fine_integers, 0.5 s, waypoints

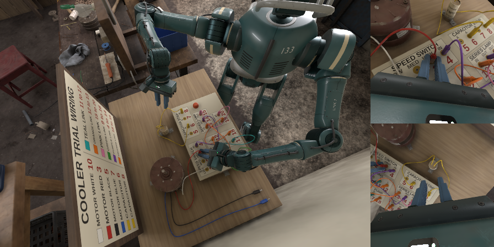R 418 -329 983, 32 -1 -95, 0 -100 1, 25. L 514 -108 826, 0 -77 -64, -100 -1 1, 12. Base. Camera 698 -46 1598, -35 -23 -91, -40 91 -8
41760,-32926,98256,30927,-12,5076,2539,51360,-10788,82556,17094,-16900,7844,1242,0,0,0

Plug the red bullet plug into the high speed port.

41783,-32927,98301,30925,-12,5077,2539,51360,-10793,82456,17122,-16918,7814,2542,-8,-1,-3
